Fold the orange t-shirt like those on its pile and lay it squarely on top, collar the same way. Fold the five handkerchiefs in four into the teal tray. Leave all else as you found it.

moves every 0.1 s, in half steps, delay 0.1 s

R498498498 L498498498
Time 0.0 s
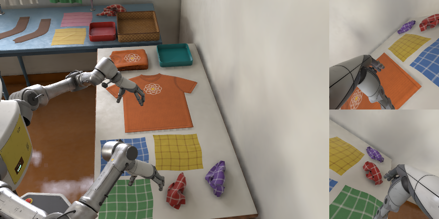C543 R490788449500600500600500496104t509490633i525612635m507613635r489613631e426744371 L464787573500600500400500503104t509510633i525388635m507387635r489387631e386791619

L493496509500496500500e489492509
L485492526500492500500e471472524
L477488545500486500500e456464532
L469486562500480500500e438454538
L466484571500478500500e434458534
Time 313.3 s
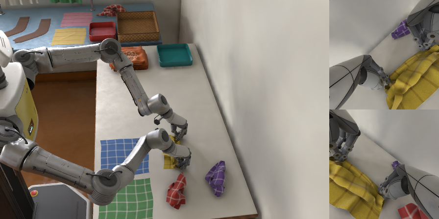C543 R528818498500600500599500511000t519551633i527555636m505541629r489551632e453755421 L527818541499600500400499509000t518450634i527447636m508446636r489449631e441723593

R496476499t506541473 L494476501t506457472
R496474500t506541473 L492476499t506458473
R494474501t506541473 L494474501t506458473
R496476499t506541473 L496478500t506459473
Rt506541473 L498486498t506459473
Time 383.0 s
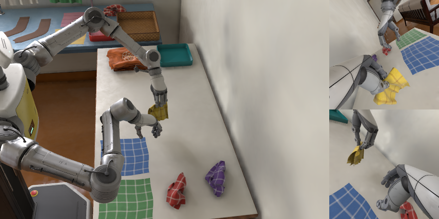C543 R489783513500600499592501538046t514520634i525582635m506582635r489582631e456740414 L501782566505600491462510592000t518456633i524440635m507441635r489446631e418698623

L501492506492470497500t502481492
L499494508494470497500t502481492
L499494506496470497500t502481492
L501492506498470498500t502481492
L501492506500470500500t502481492
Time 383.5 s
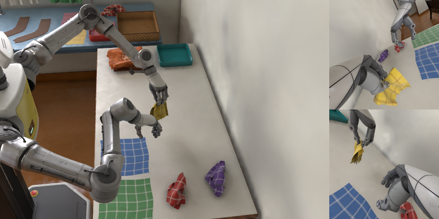C543 R489783513500600499592501538046t514520634i525582635m506582635r489582631e456740414 L502781568512598487435518574000t518456633i524440635m507441635r489446631e411697629

L501492506502468500500t502481492
L501490506502468500500t502481492
L501490508500470500500t502481492
L501492508500470498500t502481492
L501492506502468500500t502481492
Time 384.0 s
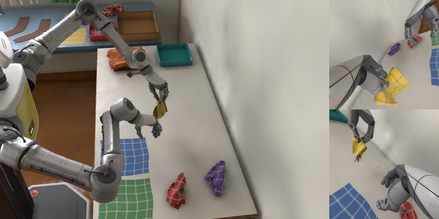C543 R489783513500600499592501538046t514520634i525582635m506582635r489582631e456740414 L502779570514598490418517554000t518456633i524440635m507441635r489446631e410691628

L502492504502470502500t502481492
L502492504502470504500t502481492
L502492504503470508500t502481492
L502490504503470510500t502481492
L502490504503470510500t502481492e522464453
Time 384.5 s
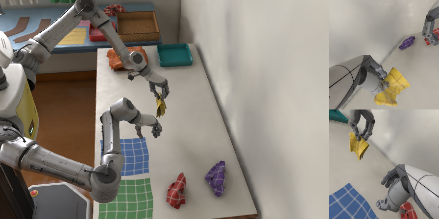C543 R489783513500600499592501538046t514520634i525582635m506582635r489582631e456740414 L504778573513599495404513525000t518456633i524440635m507441635r489446631e413679619

L502492502503470510500t502481492e521472457
L502494504503470510500t502481492e522472453
L502492502503472510500t502481492e522472451
L502492502503472510500t502481492e520476453
L502494502503476508500t502481492e519484459
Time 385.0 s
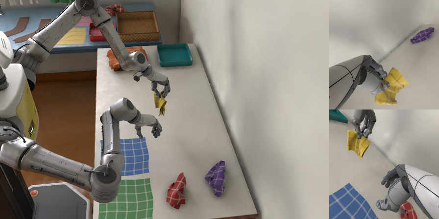C543 R489783513500600499592501538046t514520634i525582635m506582635r489582631e456740414 L504777574505600499400505500000t518456633i524440635m507441635r489446631e416672611

L500494500503482506500t502481492
Lt502481492
Lt502481492
Lt502481492
Lt502481492
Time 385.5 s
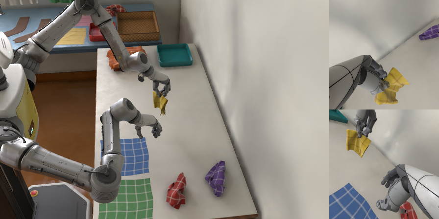C543 R489783513500600499592500538046t514520634i525582635m506582635r489582631e456741414 L505776575500600500401500487000t518456633i524440635m507441635r489446631e418669605

Lt502481492
Lt502481492 B500504500
Lt502481492 B500510500
Lt502481492 B501518500
Lt502481492 B501525500
Lt502481492 B501532500
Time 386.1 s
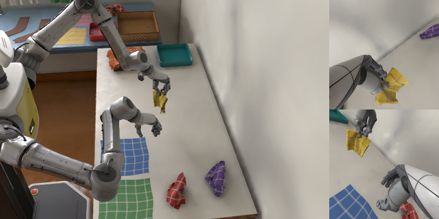C543 R489783516500600500592500538046t514520634i525582635m506582635r489582631e456741419 L504775578500600501401501487000t518456633i524440635m507441635r489446631e417669609

Lt502481492 B501539501
Lt502481492 B502545501
Lt502481492 B502551501
Lt502481492 B502556501
Lt502481492 B502560500
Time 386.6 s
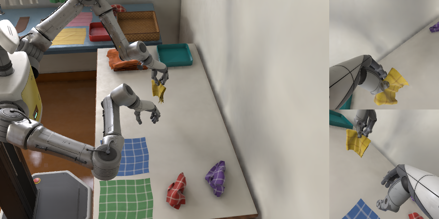C543 R486783543500600500592500538046t514520634i525582635m506582635r489582631e453741448 L502776604500600501401501487000t518456633i524440635m507441635r489446631e414669638

Lt502481492 B503564501
Lt502481492 B503567501
Lt502481492 B502569501
Lt502481492 B502570501
Lt502481492 B503571501
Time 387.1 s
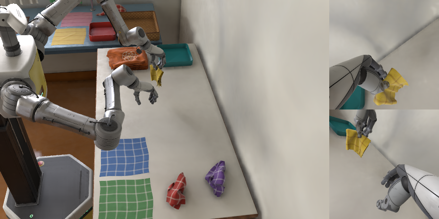C543 R483784575500600499592501539046t514520634i525582635m506582635r489582631e451741477 L499776637500600500401500487000t518456633i524440635m507441635r489446631e411669667

Lt502481492 B503571501
Lt502481492 B502570501
Lt502481492 B502568501
Lt502481492 B503565500
Lt502481492 B503563500
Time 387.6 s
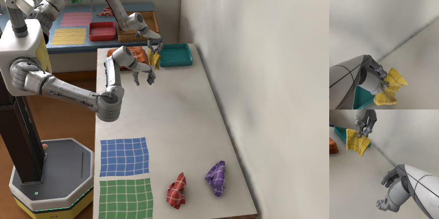C543 R479783615500600499592501539046t514520634i525582635m506582635r489582631e447741516 L494776677500600500401500486000t518456633i524440635m507441635r489446631e407669705

Lt502481492 B502559501
Lt502481492 B502553501
Lt502481492 B502548501
Lt502481492 B501543501
Lt502481492 B501536500
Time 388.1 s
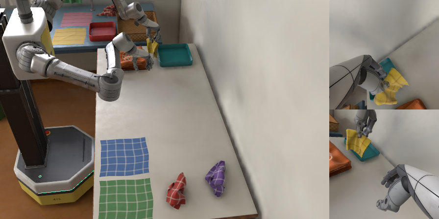C543 R476783646500600499592501539046t514520634i525582635m506582635r489582631e445741547 L491776708501600500401501486000t518456633i524440635m507441635r489446631e404669736

Lt502481492 B501529500
Lt502481492 B501523500
Lt502481492 B501515500
Lt502481492 B500507500
Lt502481492
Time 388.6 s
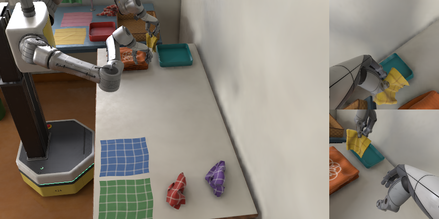C543 R475783661500600499592501539046t514520634i525582635m506582635r489582631e443741562 L490776723501600500401501486000t518456633i524440635m507441635r489446631e402669752

Lt502481492
Lt502481492
Lt502481492
Lt502481492
Lt502481492
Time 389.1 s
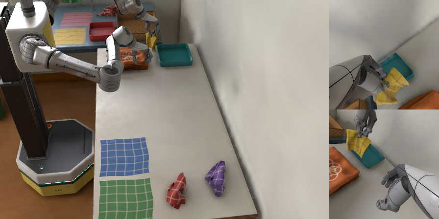C543 R475783661500600499592500539046t514520634i525582635m506582635r489582631e443741562 L490776723500600500401501486000t518456633i524440635m507441635r489446631e402669752

Lt502481492
Lt502481492
Lt502481492
Lt502481492
Lt502481492
Lt502481492
Lt502481492
Lt502481492
Lt502481492
Lt502481492
Lt502481492
Lt502481492
Lt502481492
Lt502481492
Lt502481492
Lt502481492
Lt502481492
Lt502481492
Lt502481492
Lt502481492
Lt502481492
Lt502481492
Lt502481492
Lt502481492
Lt502481492
Lt502481492
Lt502481492
Lt502481492
Lt502481492
Lt502481492
Lt502481492
Lt502481492
Lt502481492
Lt502481492
Lt502481492
Lt502481492
Lt502481492
Lt502481492
Lt502481492
Lt502481492
Lt502481492
R502498500 L498508498500502500500t502481492
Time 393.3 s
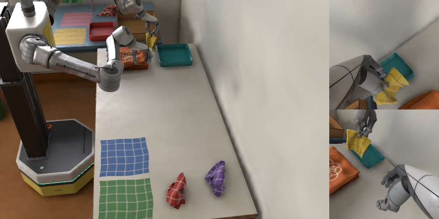C543 R475783661500600499592500539046t514520634i525582635m506582635r489582631e443741562 L489776723500600500401501486000t518456633i524440635m507441635r489446631e402669752

R508498503500498500500 L500520500t502481492e512530513
R513500506 L504532501500504500500t502481492e515546522
R517500506500498500500 L506538503500506500500t502481492e515554526
R519500506500496500500 L510538503500506500500t502481492e515556526
R517500506 L512534501498506500500t502481492e515556522
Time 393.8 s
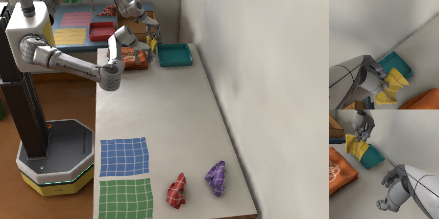C543 R478784662500600499592501540046t514520634i525582635m506582635r489582631e443740563 L491782723500600500401500489000t518456633i524440635m507441635r489446631e404677756

R517500506502498498500 L514526502498506498500t502481492e512550517
R519500508502496498500 L516520502500506498500t502481492e511542511
R519498508 L525514503t502481492e515538504
R517498506500498500500 L532510502500504500500t502481492e518540500
R519500506500496500500 L537510504t502481492e520540496
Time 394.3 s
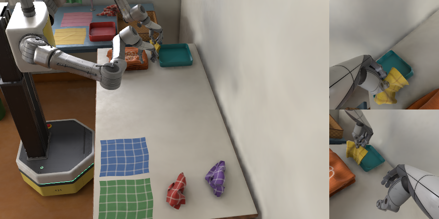C543 R483784664500600499590500543046t514520634i525582635m506582635r489582631e444740565 L496790724500600500400500494000t518456633i524440635m507441635r489446631e407688760

R519500506 L539508503500502498500t502481492e521538491
R519500506502498500500 L539508503500502498500t502481492e521536489
R519500506502498500500 L537508504500502498500t502481492e523538487
R517498506500496498500 L535512504t502481492e521540487
R519498506500496498500 L533514504t502481492e522538483
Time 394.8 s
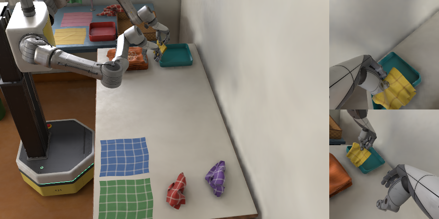C543 R489785666499600500589501546046t514520634i525582635m506582635r489582631e445739568 L507793726499600499400499497000t518456633i524440635m507441634r489446631e412697759

R519500508 L533516504t502481492
R519500508502498500500 L531520502t502481492
R519498506502496500500 L531520502t502481492
R517498506 L529522503t502481492
R517500506500498500500 L529522503t502481492
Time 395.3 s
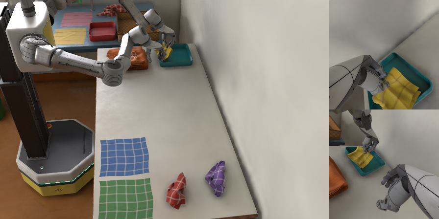C543 R495785669500600500587500549046t514520634i525582635m506582635r489582631e445739571 L516799727500600499400500497000t518456633i524440635m507441634r489446631e417705754

R519500506500496498500 L527522503502500500500t502481492
R519498506500496498500 L527524503t502481492
R519500506 L529524503500500502500t502481492
R517500506500498500500 L527524503500500502500t502481492
R517500506502496500500 L524524501502500502500t502481492
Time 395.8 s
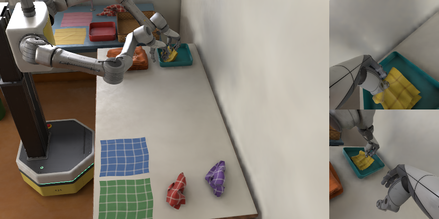C543 R501785671500600500586500551046t514520634i525582635m506582635r489582631e446738574 L525806728498600499400498497000t518456633i524440635m507441634r489446631e423713745

R519498508 L524524501502500502500t502481492
R519498506500498498500 L524526501500500502500t502481492
R515500504500498498500 L520522502500500502500t502481492
R511500505500498500500 L512516501t502481492
L502508500t502481492
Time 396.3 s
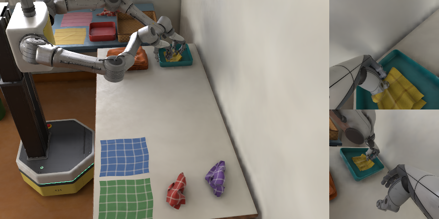C543 R506786673500600500585500553046t514520634i525582635m506582635r489582631e446738578 L532813729495600499400495498000t518456633i524440635m507441634r489446631e427727735

Lt502481492
Lt502481492
Lt502481492
Lt502481492
Lt502481492
L492496497t502481492
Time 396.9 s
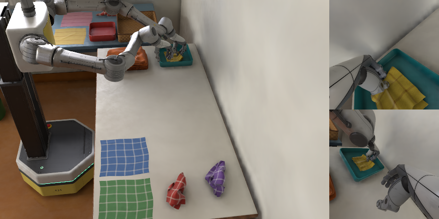C543 R507786673500600500584500554046t514520634i525582635m506582635r489582631e447738578 L534815729495600500400495498000t518456633i524440635m507441634r489446631e427730733

R498498500 L490496497t502481492
Lt502481492
Lt502481492
Lt502481492
Lt502481492
Lt501483493i499511496m499504498r500499500
Lt500495497i500502498m500497499r500492501
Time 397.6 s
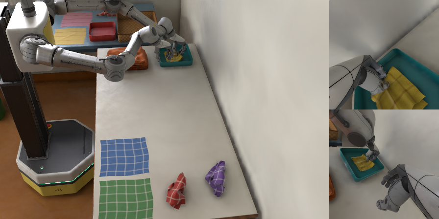C543 R507786673500600500584500554046t514520634i525582635m506582635r489582631e447738579 L533815729495600500400495498000t518456633i524440635m507441634r489446631e427729734

Lt498510500i500491500m500489501r500485501
Lt497517501i500486500m500486501r500482500
Lt497518502i500486501m500488501r500488499
Lt498510501m500494500r500494499
Li500498500r500498500
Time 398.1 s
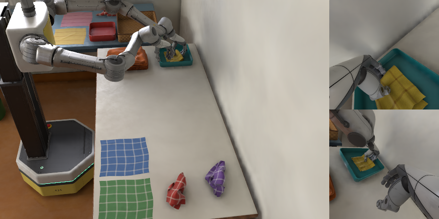C543 R507786673500600500584500554046t514520634i525582635m506582635r489582631e447738579 L533815729495600500400495498029t515472634i525427635m506427635r489427631e427729734

hold
hold
L498494498t500499500
L500494498
L500496498500500498500
L500496498501500496500
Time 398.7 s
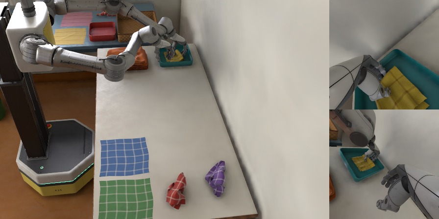C543 R507786673500600500584500554046t514520634i525582635m506582635r489582631e447738579 L534815729495600500400495498031t515473634i525426635m507426635r489426631e427730733

L498494496
L498494496500500498500
L500494498500498496500
L500496498
L500496498501500496500
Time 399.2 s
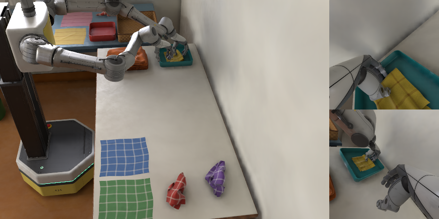C543 R507786673500600500584500554046t514520634i525582635m506582635r489582631e447738579 L535814729498600500400498497030t515472634i525426635m507426635r489426631e428731733

L498496498
hold
hold
hold
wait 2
L492496497
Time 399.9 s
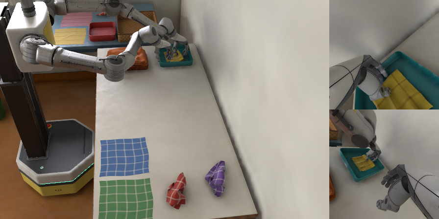C543 R507786673500600500584500554046t514520634i525582635m506582635r489582631e447738579 L537814729500600500400500497030t515472634i525426635m507426635r489426631e428732732

L490496497
hold
hold
L494496497
L494494497
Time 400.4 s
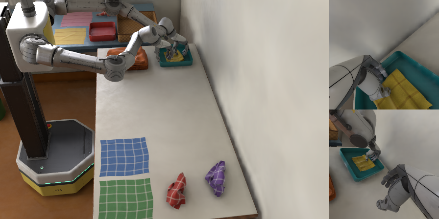C543 R507786673500600500584500554046t514520634i525582635m506582635r489582631e447738579 L536814729500600500400500497030t515472634i525426635m507426635r489426631e428731732

L496482499500500498500e501498494
L496468499500500496500e502482502
L496452499499500492500e500464514
L494442499501500492500e494452519
L486438498500502496500e492448519
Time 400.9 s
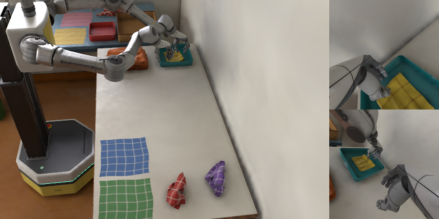C543 R507786673500600500584500554046t514520634i525582635m506582635r489582631e447738579 L537805730504600500400504497030t515472634i525426635m507426635r489426631e427721736

L477442497
L465444496500504504500
L455448495501504506500
L449452496499504506500
L445458497
